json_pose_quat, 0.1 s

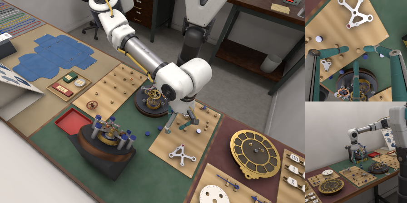R 465 122 943, 0 -1 -100, 34 -94 1, 45, tips 0 -29 200, 25 14 200, -25 15 200. Camera 827 175 1547, -56 -25 -79, -50 86 8
{"arm": {"position": [0.465, 0.122, 0.943], "rotation": [0.006, 0.985, 0.171, -0.001], "gripper": 0.045, "thumb": [0.000, -0.029, 0.200], "index": [0.025, 0.014, 0.200], "middle": [-0.025, 0.015, 0.200]}}

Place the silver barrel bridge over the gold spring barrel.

{"arm": {"position": [0.510, 0.169, 0.924], "rotation": [0.002, 0.950, 0.313, 0.001], "gripper": 0.046, "index": [0.026, 0.015, 0.200]}}
